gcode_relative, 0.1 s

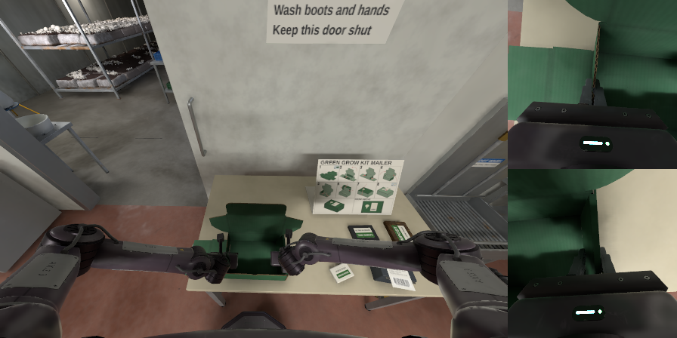R 379 -121 42, 34 0 -94, -3 -100 -1, 26. L 397 116 26, 49 -2 -87, -3 -100 0, 3. Base. Head 0 45. Camera 136 0 819, 71 0 -71, 0 -100 0

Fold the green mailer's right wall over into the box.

T1 G91 G1 X0.3 Y-1.8 Z0.3 A0.1 B-0.7 C0.0 S8.9
T2 G91 G1 X0.0 Y0.0 Z0.0 A0.0 B0.0 C0.0 S0.0
